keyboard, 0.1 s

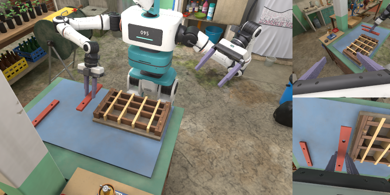R -292 724 791, -12 94 -32, 94 0 -34, 31. L 287 509 696, -65 64 -41, -54 0 84, 128. Base. Camera 1701, 1 68 73, 100 -2 0

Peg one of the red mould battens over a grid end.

R> d20 r5 w3 x30
